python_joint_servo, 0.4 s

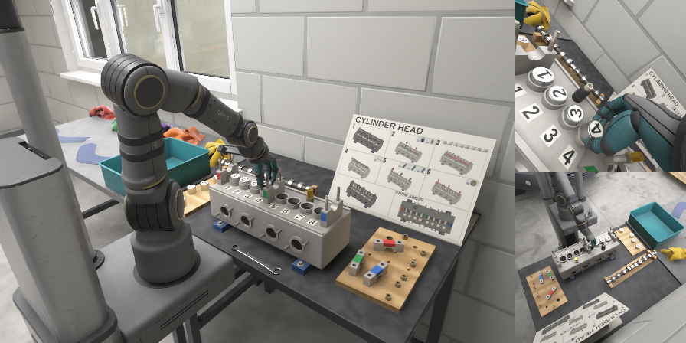R joints -40 -14 -42 140 -14 14 2, 410 0 945, 0 0 -100, 100 9 0, 25, tips 12 20 104, 20 57 105, 6 57 105. Torso joints 522. Base. Camera -276 -609 1433, 66 61 -44, 66 -75 -5
arm.servo_j([-0.691, -0.244, -0.740, 2.448, -0.239, 0.239, 0.036])
arm.gripper.move(0.025)
arm.move_thumb(0.012, 0.020, 0.104)
arm.move_index(0.020, 0.057, 0.105)
arm.move_middle(0.006, 0.057, 0.105)
torso.move(0.522)
base.move(0.000, 0.000, 0.000)

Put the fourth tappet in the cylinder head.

arm.servo_j([-0.732, -0.215, -0.788, 2.461, -0.208, 0.198, 0.005])
arm.gripper.move(0.010)
arm.move_thumb(0.013, 0.035, 0.101)
arm.move_index(0.019, 0.049, 0.103)
arm.move_middle(0.005, 0.050, 0.102)
